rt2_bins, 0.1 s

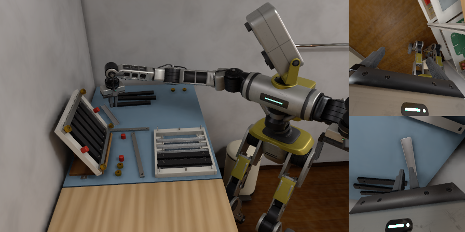R 382 -709 88, -7 -19 -98, 95 -30 0, 12. L 300 300 222, 0 0 -100, -7 -100 0, 110. Base. Camera 1129 361 818, -64 -56 -53, -66 75 0

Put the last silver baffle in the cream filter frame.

0 128 129 120 128 128 128 226 128 128 128 128 128 128 0 128 128 128
